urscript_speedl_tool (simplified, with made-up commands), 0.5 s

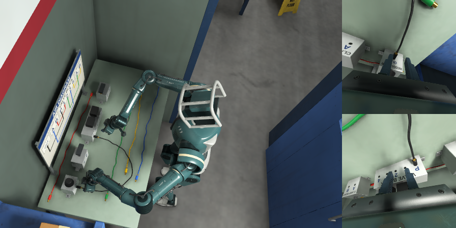R -138 1811 862, -47 86 18, -37 0 -93, 32. L -207 1810 490, -34 94 -3, 2 -2 -100, 32. Base. Camera 1910, 13 87 48, 99 -15 0

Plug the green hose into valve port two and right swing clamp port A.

right: speedl(in_tool([0.005, -0.182, -0.016, 0.36, -0.01, 0.63]), a=5)
right: rq_move(180)
left: speedl(in_tool([0.040, 0.014, -0.024, -0.28, -0.19, -0.63]), a=5)
left: rq_move(180)
set_base([0.000, 0.000, 0.000])
